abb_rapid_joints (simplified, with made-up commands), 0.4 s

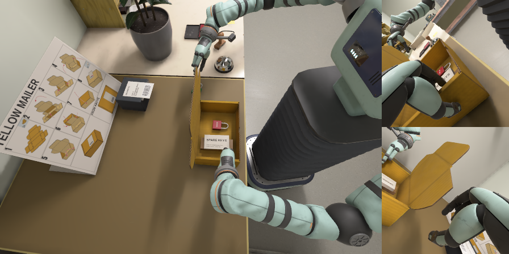R joints 33 56 -26 104 101 -45 -15, 520 -177 141, 30 40 -87, 52 69 50, 21, tips 13 16 104, 13 63 105, 5 36 63. L joints 40 34 -20 80 126 -109 -36, 472 155 55, -3 -20 -98, 17 96 -20, 17, tips 13 -19 104, 13 -59 106, 5 -37 58. Torso joints 317. Base. Camera 568 319 680, 1 -44 -90, -99 12 -7
T_ROB_R: MoveAbsJ [33.0,55.8,-26.0,103.6,101.1,-44.8,-15.2], v10, fine, tool0;
T_ROB_R: g_MoveTo 21.2;
T_ROB_R: Set_thumb [12.8,15.9,104.4];
T_ROB_R: Set_index [12.9,63.2,105.0];
T_ROB_R: Set_middle [5.2,36.2,62.7];
T_ROB_L: MoveAbsJ [40.3,34.1,-19.9,80.1,126.0,-109.3,-35.8], v10, fine, tool0;
T_ROB_L: g_MoveTo 17.0;
T_ROB_L: Set_thumb [12.6,-18.8,104.3];
T_ROB_L: Set_index [12.7,-59.4,105.6];
T_ROB_L: Set_middle [4.7,-37.4,58.2];
Set_torso [316.8];
Set_base [0.0,0.0,0.0];

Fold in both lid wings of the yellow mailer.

T_ROB_R: MoveAbsJ [36.9,52.4,-29.9,104.0,92.7,-43.8,-7.9], v100, fine, tool0;
T_ROB_R: g_MoveTo 21.3;
T_ROB_R: Set_thumb [12.9,15.1,104.4];
T_ROB_R: Set_index [12.8,62.4,105.2];
T_ROB_R: Set_middle [5.2,36.3,62.9];
T_ROB_L: MoveAbsJ [40.1,33.7,-20.0,78.6,125.8,-109.5,-36.6], v20, fine, tool0;
T_ROB_L: g_MoveTo 16.1;
T_ROB_L: Set_thumb [13.0,-18.9,104.0];
T_ROB_L: Set_index [12.5,-59.5,105.6];
T_ROB_L: Set_middle [4.8,-35.7,66.9];
Set_base [0.0,0.1,0.0];
